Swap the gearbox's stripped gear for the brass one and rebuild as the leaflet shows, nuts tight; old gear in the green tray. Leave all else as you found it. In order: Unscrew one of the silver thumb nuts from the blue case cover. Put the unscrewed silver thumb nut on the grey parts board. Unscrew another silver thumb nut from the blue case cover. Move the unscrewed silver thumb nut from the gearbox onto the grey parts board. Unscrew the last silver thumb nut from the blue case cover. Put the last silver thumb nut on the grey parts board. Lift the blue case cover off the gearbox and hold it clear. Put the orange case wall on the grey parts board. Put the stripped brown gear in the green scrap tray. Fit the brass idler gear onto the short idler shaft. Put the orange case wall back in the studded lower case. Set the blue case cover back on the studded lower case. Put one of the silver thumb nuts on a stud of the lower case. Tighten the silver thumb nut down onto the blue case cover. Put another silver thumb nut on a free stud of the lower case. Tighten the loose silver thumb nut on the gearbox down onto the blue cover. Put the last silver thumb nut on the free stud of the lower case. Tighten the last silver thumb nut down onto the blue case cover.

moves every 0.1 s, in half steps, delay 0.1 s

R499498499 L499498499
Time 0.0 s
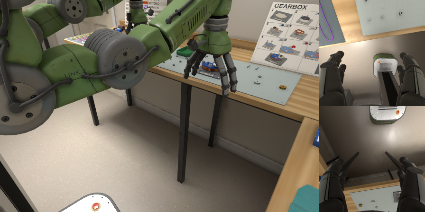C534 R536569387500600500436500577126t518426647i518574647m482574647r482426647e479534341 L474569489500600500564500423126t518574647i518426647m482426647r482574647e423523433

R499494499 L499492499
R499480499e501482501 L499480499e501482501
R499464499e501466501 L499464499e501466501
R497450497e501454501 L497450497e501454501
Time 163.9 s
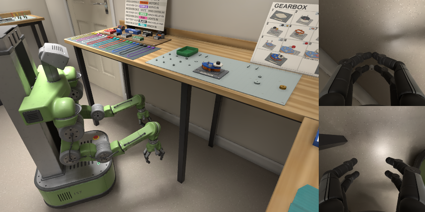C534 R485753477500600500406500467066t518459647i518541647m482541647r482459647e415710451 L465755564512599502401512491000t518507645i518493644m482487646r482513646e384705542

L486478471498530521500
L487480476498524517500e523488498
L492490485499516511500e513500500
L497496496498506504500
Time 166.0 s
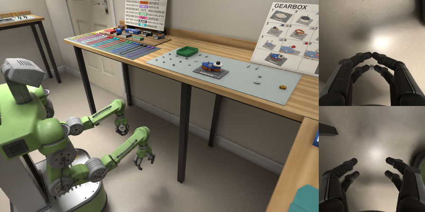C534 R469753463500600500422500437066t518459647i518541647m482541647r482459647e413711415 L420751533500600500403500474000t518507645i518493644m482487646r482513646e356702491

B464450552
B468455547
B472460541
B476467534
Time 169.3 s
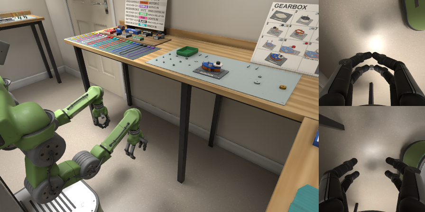C534 R463711453500600500437500422066t518459647i518541647m482541647r482459647e417669395 L400709512500600500411500455000t518507645i518493644m482487646r482513646e346660458

R500458500e501460502 L499458498e500458500
R500456500e501458502 L499456498e500458500
R500456500e501456502 L500454500e501458502
R499458498e500458500 L498456501e501460502
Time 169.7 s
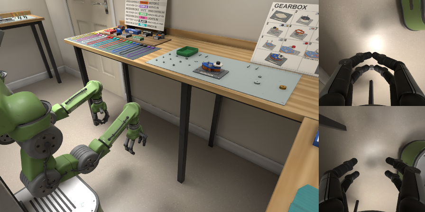C534 R463702454500600500437500422066t518459647i518541647m482541647r482459647e417660395 L400700512500600500411500455000t518507645i518493644m482487646r482513646e346651458

R499458498e500460500 L497460499e500460500
R497458499e501460502 L499460498e500460500
R500460500e501460502 L500460500e501460502
R500458500e501458502 L500456500e501458502
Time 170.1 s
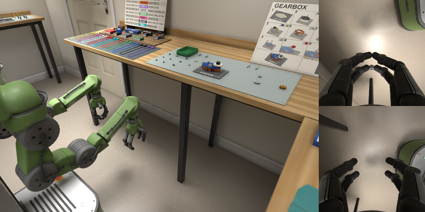C534 R463693453500600500437500422066t518459647i518541647m482541647r482459647e417651395 L400691512500600500411500455000t518507645i518493644m482487646r482513646e346643458

R500456500e501458502 L499458498e500458500
R499456498e501458502 L499456498e500458500
R499458498e500460500 L499458498e501460502
R499458498e501460502 L500456500e501460502
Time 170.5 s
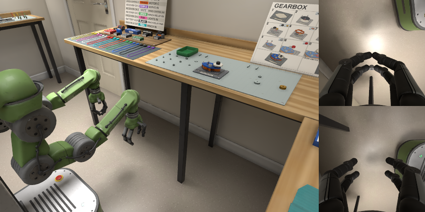C534 R463684453500600500437500422066t518459647i518541647m482541647r482459647e417642395 L400682512500600500411500455000t518507645i518493644m482487646r482513646e346633458

R499460498e501462502 L500460500e501462502
R500462500e501462502 L500462500e501462502
R500462500e501462502 L499462498e500462500
R497460499e501462502 L499460498e500462500
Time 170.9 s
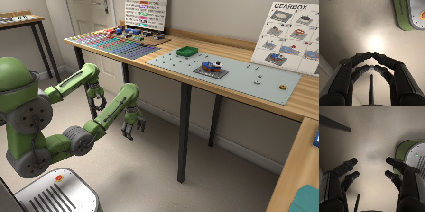C534 R463676453500600500437500422066t518459647i518541647m482541647r482459647e417634395 L400674512500600500411500455000t518507645i518493644m482487646r482513646e346625458

R497460499e500462500 L499460498e500462500
R499462498e501462502 L499462498e501462502
R499460498e501462502 L500462500e501462502
R500460500e501462502 L498460501e501462502
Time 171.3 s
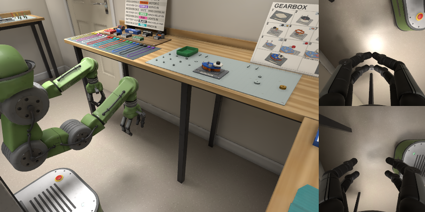C534 R463668453500600500437500422066t518459647i518541647m482541647r482459647e417626395 L400666512500600500411500455000t518507645i518493644m482487646r482513646e346617458

R500462500e501462502 L497462499e500464500
R499462498e501462502 L499462498e500464500
R499460498e501464502 L499462498e501464502
R499464498e501466502 L499462498e501464502
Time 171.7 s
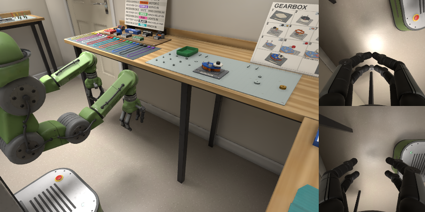C534 R463659453500600500437500422066t518459647i518541647m482541647r482459647e417618395 L400658512500600500411500455000t518507645i518493644m482487646r482513646e346609458

R499468498e500468500 L499468498e501466502
R499474498e500470500 L500474500e501470502
R500478500e498474501 L500480500e500476500
R498486501e500484500 L499486498e500484500
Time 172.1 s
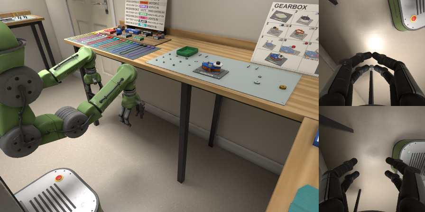C534 R463654453500600500437500422066t518459647i518541647m482541647r482459647e417611395 L400652512500600500411500455000t518507645i518493644m482487646r482513646e346603458

R499492498e501494502 L499492498
R499496498
hold
hold
Re501498502 L499496498e500498500
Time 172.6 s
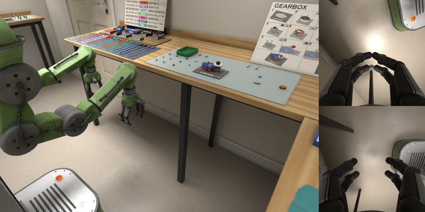C534 R463653453500600500437500422066t518459647i518541647m482541647r482459647e417611395 L400652512500600500411500455000t518507645i518493644m482487646r482513646e346602458

R499492498e501492502 L499492498e500494500
R499484498e501486502 L499484498e500486500
R499476498e501478502 L497476499e500478500
R500470500e501472502 L497470499e501472502
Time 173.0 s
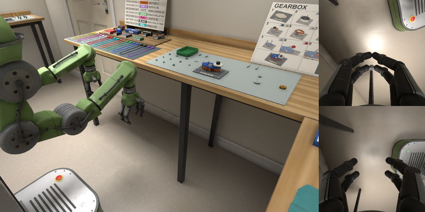C534 R463650453500600500437500422066t518459647i518541647m482541647r482459647e417608395 L400649512500600500411500455000t518507645i518493644m482487646r482513646e346599458

R500462500e502468503 L499462498e501468502
R499458498e502464503 L499458498e502466503
R497458499e501462502 L500458500e502464503
R499462498e501464502 L500462500e501464502
